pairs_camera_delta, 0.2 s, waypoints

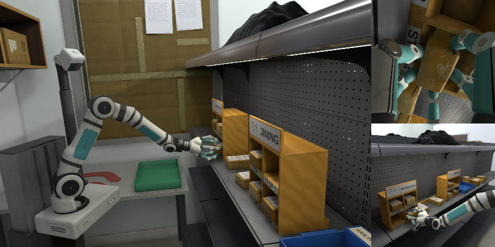R 165 136 1358, 98 11 15, 19 -66 -73, 58, tips 0 -33 146, 47 -15 146, 19 27 146, -26 37 147, -32 -10 146. Base. Camera 479, -6 -98 -21

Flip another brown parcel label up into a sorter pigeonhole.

position x=-2 y=+1 z=+1 rotation rx=-1.3 ry=-0.7 rz=+5.9 grip=+14 thumb thumb_x=+0 thumb_y=-10 thumb_z=+0 index index_x=+7 index_y=-2 index_z=+0 middle middle_x=+6 middle_y=+8 middle_z=-1 ring ring_x=-5 ring_y=+6 ring_z=+0 little little_x=-10 little_y=-3 little_z=+0 | base forward=+0 left=+0 turn_left=+0.0
